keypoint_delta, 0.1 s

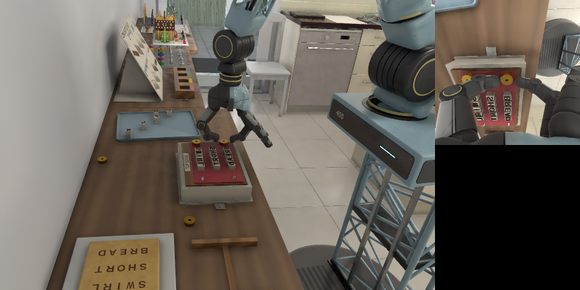R 51 479 895, -1 100 0, 100 1 6, 29, tips 0 -28 157, 30 123 158, 0 25 160, -30 124 157. Base. Camera 545, 3 48 87, 100 -7 0

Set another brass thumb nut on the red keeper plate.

R500495500495500500504500500t500500500i500502498m500500500r500500500 B500500500
